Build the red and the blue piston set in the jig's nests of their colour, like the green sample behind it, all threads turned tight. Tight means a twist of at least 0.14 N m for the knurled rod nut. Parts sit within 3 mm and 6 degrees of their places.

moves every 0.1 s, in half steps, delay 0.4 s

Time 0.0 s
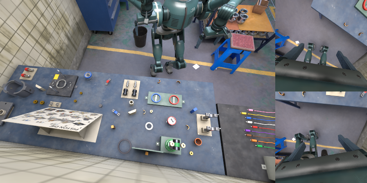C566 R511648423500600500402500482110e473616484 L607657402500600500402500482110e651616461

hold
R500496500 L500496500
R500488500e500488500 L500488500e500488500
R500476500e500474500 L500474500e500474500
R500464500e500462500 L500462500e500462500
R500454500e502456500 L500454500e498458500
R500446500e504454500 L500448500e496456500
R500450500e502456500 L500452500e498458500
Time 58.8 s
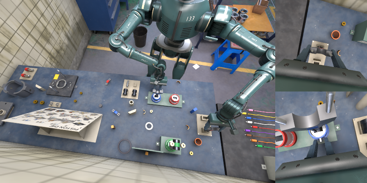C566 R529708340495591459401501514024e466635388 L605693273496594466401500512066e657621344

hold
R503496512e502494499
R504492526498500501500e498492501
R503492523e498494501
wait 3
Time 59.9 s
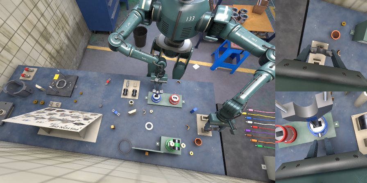C566 R530707344494591458401500514024e465633388 L605693273496594466401500512066e657621344

hold
hold
hold
hold
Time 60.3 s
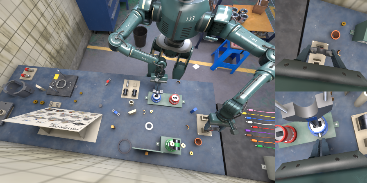C566 R530707344494591458401500514003e466633388 L605693273496594466401500512066e657621344

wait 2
R501500497
R500500494
R500502489
R499502487
R499500487
R497500488502500499500
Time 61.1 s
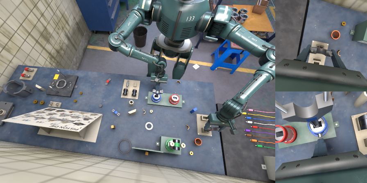C566 R530707343494591458401500514000e466634388 L605693273496594466401500512066e657621344

R498500490
R497500488
R499500487
R501502491
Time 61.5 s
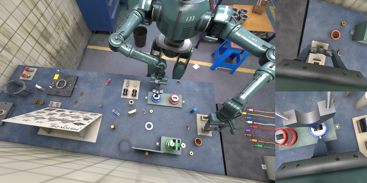C566 R529707341494591458401500514000e466634387 L605693273496594466401500512066e657621344

R500500500
hold
hold
hold
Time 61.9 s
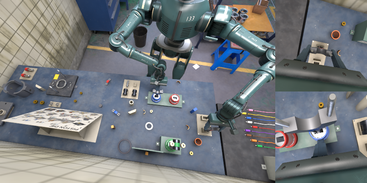C566 R529707339495591459401500514000e467634387 L605693273496594466401500512066e657621344

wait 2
R502496514 L500480500
R504488526 L500458500
R502472525 L497432499
R492458518500500500532 L496420502
R469446524 L481414506
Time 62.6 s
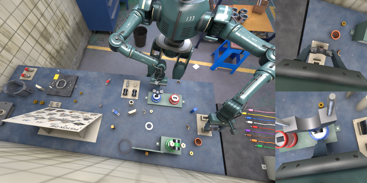C566 R529707339495591459401500514000e466634387 L605693273496594466401500512066e657620344

R443440534501500502500e445454544 L464416517e492464501
R416448543e428454566 L438430543
R399464548 L421450567
R390480549 L415472582
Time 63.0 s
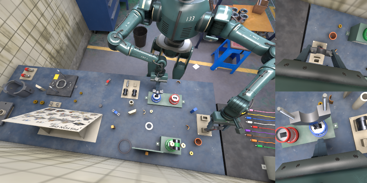C566 R529702344495591458401501514000e464631389 L605681273496594466401500512066e658617345

R388492548 L415488589500502500500
R388502548 L418500596
R390512547e449502629 L422506599e464484486
R395522545e463506621 L425512602e457484485
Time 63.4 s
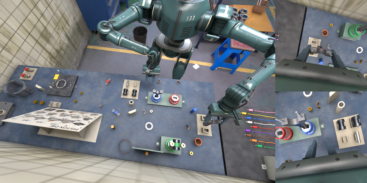C566 R510691354494591458401500514032e445622408 L591666283496594466401500512066e654609344

R408532540e476514605 L429520602e452486483
R438538528e489516567 L437526599500502500500e449490482
R467538515 L448532590e448494483
R487524505 L466536566e457502485
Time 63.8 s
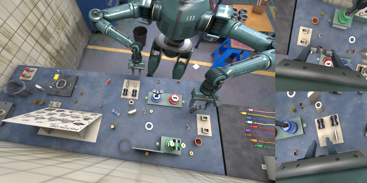C566 R487692363494591458401500514032e433623435 L574667303496594466401500513066e647606341

L482534540501500502500e472510490
L492522518e487510495
R503500501 Le497502499
hold
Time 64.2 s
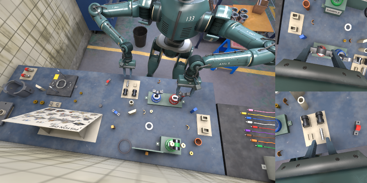C566 R476699368494591458401500514032e432626444 L563672321496594466401501514066e639605338

hold
R500500500
L502502499
L502508499502498499500
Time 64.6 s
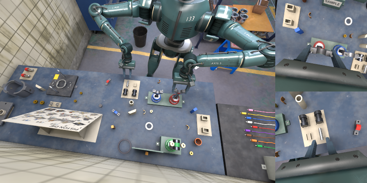C566 R476700368494591458401500514032e432626444 L560677327495594466401500514066e635607337

L502510499
L502510499503498501500
L502510499
L502510499
L500510500
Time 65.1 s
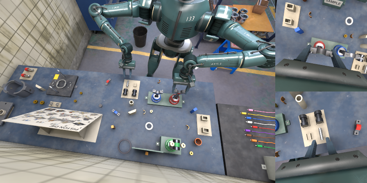C566 R476700369494591458401500514032e432626444 L560678327496594467401500513066e635607336

L498510501
L498510501
L500508500
L501508502
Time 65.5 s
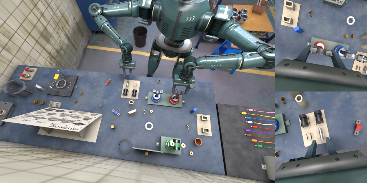C566 R476700368494591458401500514032e432626444 L561681326495595468401499512066e635609336

L501510502
L501512502
L500510500
L500510500
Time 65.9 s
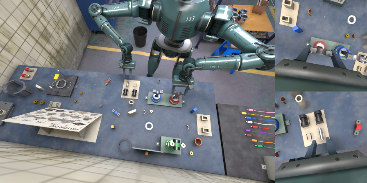C566 R476700368494591458401500514032e432626444 L561683326495595468401499513066e635610336

L500510500
L500510500
L500506500
L500498500
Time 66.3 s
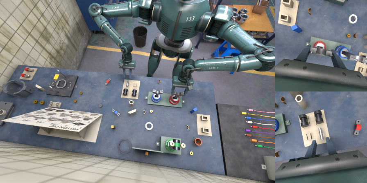C566 R476700368494591458401500514032e432626444 L561686326495595468401499512066e634611335

hold
hold
hold
hold
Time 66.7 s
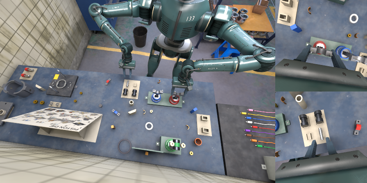C566 R476700369494591458401500514032e432626444 L561687326495594467401499512066e634612335

hold
R499518498
R499538498
R499552498
R499556498499502498500
R500552500
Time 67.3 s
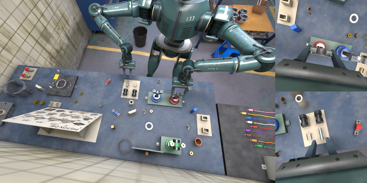C566 R476700369494591458401500514032e432626444 L561687326495595468401499512066e634612335

R501542502
R500522500
R500508500
hold
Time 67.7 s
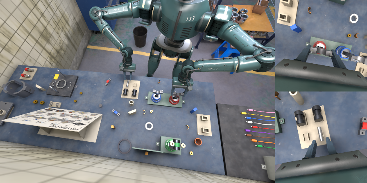C566 R475711368494591458401501515032e432631441 L561687326495595468401499512066e634612335

hold
R500498500500500500468
hold
hold
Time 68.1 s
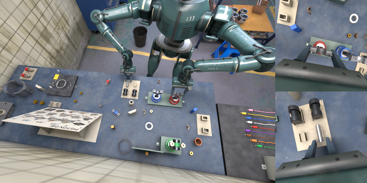C566 R475715368494591458401501515032e433633440 L561687326495595468401499512066e634612335

hold
hold
hold
hold
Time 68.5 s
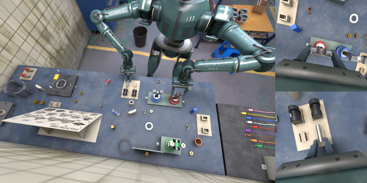C566 R475715368494591458401501515018e433633440 L561687326495595468401499512066e634612335

hold
R502480499 L500500500500500500520
R503458501e499478507
R513434501e496470510 L501500502
R530422499e498470496 L501498502
R558420494e505472465 L501482502e501498502
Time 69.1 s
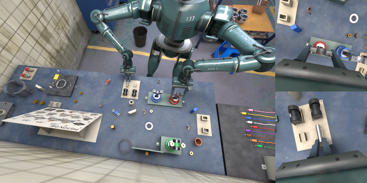C566 R475715368494591458401500515014e433633440 L561687326495595468401499512067e634612335

R584428489500498500500e514472429 L500462500e507482506
R604442486e526478401 L498450494
R612456483e542480381 L492452486499504498460
R617470480e559484370 L483472464502514495500
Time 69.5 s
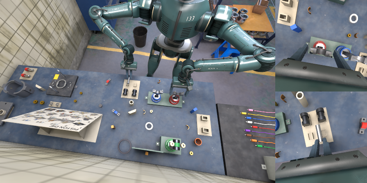C566 R482699368494591458401501515014e432626438 L560685327495595468401499513086e634612335

R620480477498498501500 L475494439506528489500
R622490476 L476518415513548484500
R622498476e593506389 L483534399517568478500
R621504474499498498500e601506403 L501544392518578480500
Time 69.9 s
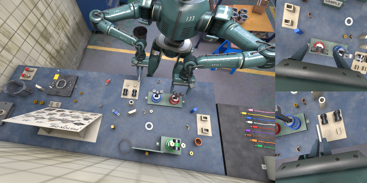C566 R502689365494591458401500514014e437622422 L559677325495595468401500515080e635608336

R619510475e606510416 L520550395518580482500
R619516475500498500500 L542554403519582484500
R616524472500498500500 L560556413518582486500
R609534471 L574556427518576491500
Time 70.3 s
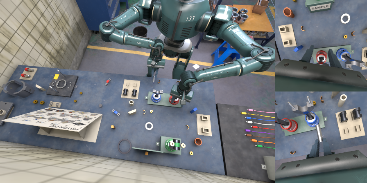C566 R527688360494591458401500513014e455622396 L555681306497598478415509551046e629611334

R596540472499498498500 L577552440517566495500
R564542476e562526483 L563542459512546497500
R529538482 L544532476504524498500
R507522491 L521516489
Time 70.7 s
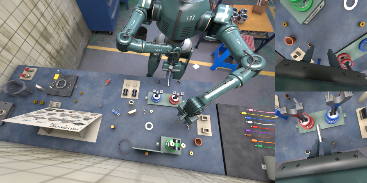C566 R552692354494591458401500513014e479626380 L565692286499600493458506590046e625620332

R501508497
hold
hold
R498516496 L500518500500498500500
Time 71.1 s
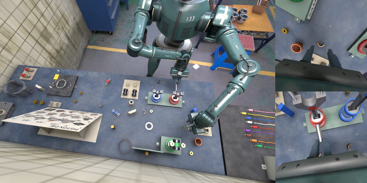C566 R563700350495591458401500512014e494633376 L576701278500600500485500599046e626628332

R500532494500502500500 L501538502500496500500e490514497
R499542492 L500554504500496500500e488518498
R500538494500502500500 L500556504500496500500
R500524496500502500500 L499552503
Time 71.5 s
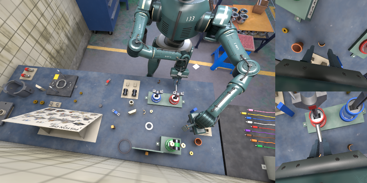C566 R563701350495591458401500512014e494633376 L577701278500600500484500599046e626628332

L500540500
L500524500
hold
hold
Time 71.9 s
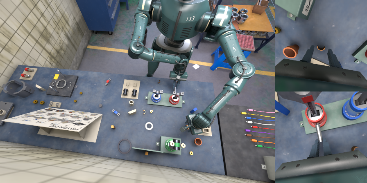C566 R563709348495591458401500513014e495637376 L577712279500600500481500598046e624632332

hold
R499500498
R498500494
R499500492
R499500492
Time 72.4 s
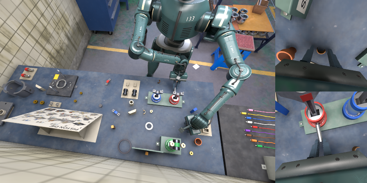C566 R563709348494591458401500514014e495638376 L576716279500600500481500598046e623635332

R499500492
R498500490
R498498490
R500500489
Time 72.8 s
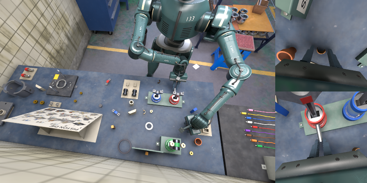C566 R563709347494591458401500514014e495638376 L576716279500600500481500598046e623635332

R500500489
R500500489
R498498490
R498500490
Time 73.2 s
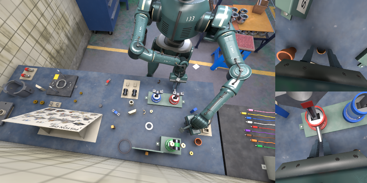C566 R563709344494591459401500514014e495638376 L576716279500600500481500598046e623635332

R497500488
R497500488
R499500487
R500500489
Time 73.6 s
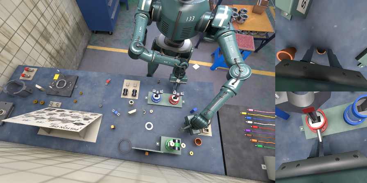C566 R562709343494591459401500514014e495638376 L576716279500600500481500598046e623635332

R498500490
R498500490
R497500488
R499498487e506492498
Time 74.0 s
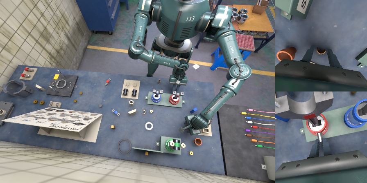C566 R562709340494591458401500514014e495638376 L577716279500600500481500598046e623635332

R498498490
R498500490
R498500490
hold
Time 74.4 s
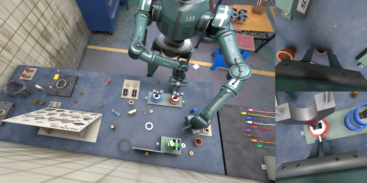C566 R562709337494591458401500514014e495638376 L576716279500600500481500598046e623635332

hold
hold
L500502500
L500506500
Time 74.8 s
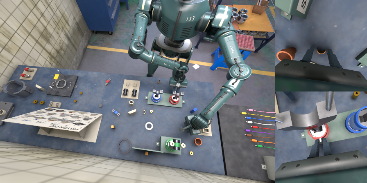C566 R561709336494591458401500514014e496637376 L577716279500600500481500598046e623635332

L500510500
L500510500
L500508500
L500508500
L500508500
L500508500
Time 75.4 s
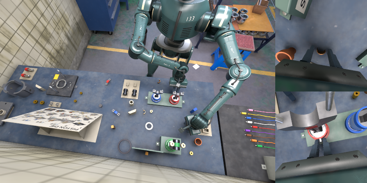C566 R561709336494591458401500514014e496637376 L576717279500600500481500598046e622636332

L500500500
hold
hold
hold
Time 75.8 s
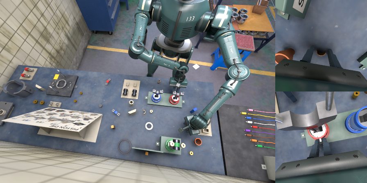C566 R561709336494591458401500514014e496637376 L576718279500600500481500598046e622637332

hold
hold
R500500500500500500510 L502488499500506500500
R499500498 L502480499500510500480
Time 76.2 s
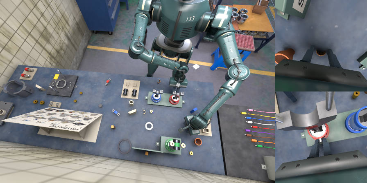C566 R561709336494591458401500514014e496637376 L576718279500600500481500598046e622637332

L502482499
hold
hold
R501500502
R502496514
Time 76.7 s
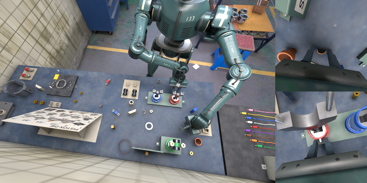C566 R561709336494591458401500514024e496637376 L577716279500600500486500599039e623636332

R504494526
R504494520
hold
hold
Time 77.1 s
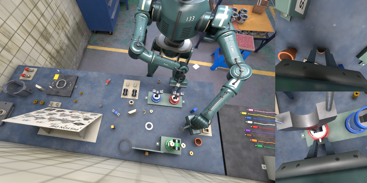C566 R561709336494591458401500514024e496637376 L577715279500600500486500599029e623635332

R500500500500502500476
hold
R500500500500500500500
hold
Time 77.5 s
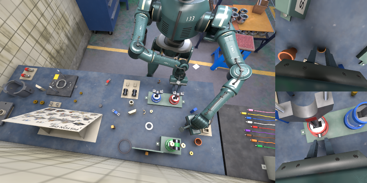C566 R562708339494591458401500514024e495637376 L577716279500600500486500599028e623635332

hold
hold
hold
hold
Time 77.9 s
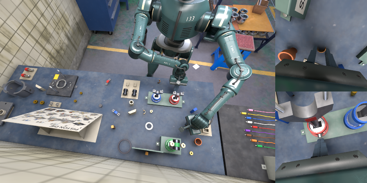C566 R562708339494591458401500514000e495637376 L577716279500600500486500599028e623635332

R499500498
R500500494
R500500489
R500500489
R498500490
R497500488
R497500488
